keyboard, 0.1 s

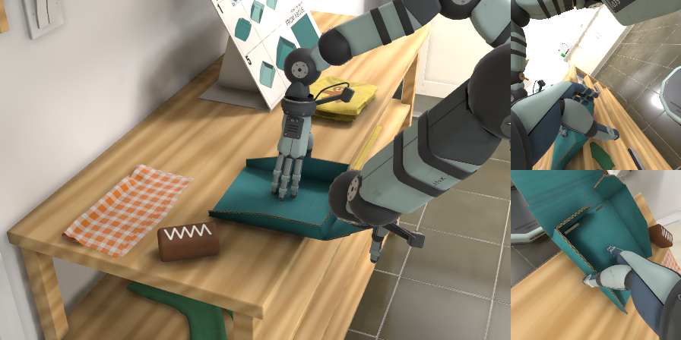R 81 680 1089, 14 92 36, -35 39 -85, 78, tips 19 37 105, 23 121 81, 4 135 77, -15 122 81. L 188 637 808, 8 98 18, -43 19 -88, 68, tips 13 1 105, 18 -79 105, 4 -81 105, -11 -82 102. Base. Camera 1502, -1 53 85, 100 2 0

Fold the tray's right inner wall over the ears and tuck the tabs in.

R> x14 L> d11 f7 w12 i1 e1 l1 x7 thumb 0 -2 0 index 0 2 0 middle 0 -2 0 ring 0 2 0
